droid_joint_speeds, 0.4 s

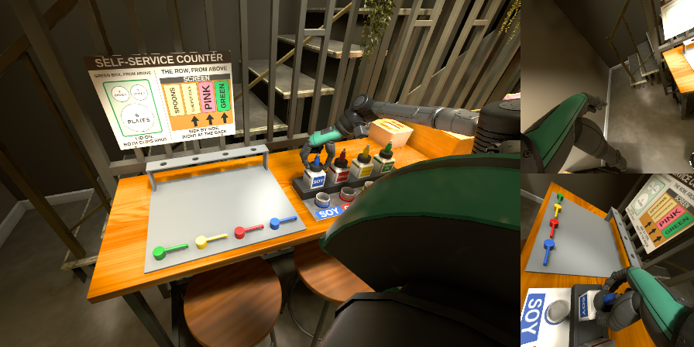R joints 63 97 -78 71 134 -60 -72, 365 -620 113, 0 0 -100, 86 51 0, 38, tips 15 19 125, 24 72 125, 6 72 125, -10 40 66, -21 39 60. L joints 23 118 24 99 118 -92 19, 327 375 537, 0 0 -100, -100 0 0, 96, tips 15 12 123, 21 -106 124, 4 -106 125, -13 -107 122, -28 -104 102. Torso joints 399. Base. Head -45 36. Camera 69 -63 523, 57 -57 -59, -71 -71 1

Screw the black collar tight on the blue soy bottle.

[-0.47, 0.39, 0.22, 0.79, -0.92, 1.04, 2.17, 0.78, 0.004, 0.021, -0.005, -0.002, -0.004, -0.002, 0.000, -0.004, -0.002, 0.000, -0.001, -0.007, 0.000, 0.000, -0.003, -0.03, 0.02, 0.01, -0.01, 0.01, 0.02, 0.00, 0.00, 0.000, 0.000, 0.000, 0.000, 0.000, 0.000, 0.000, 0.000, 0.000, 0.000, 0.000, 0.000, 0.000, 0.000, 0.000, 0.000, 0.000, 0.000, 0.000, 0.00, 0.00]
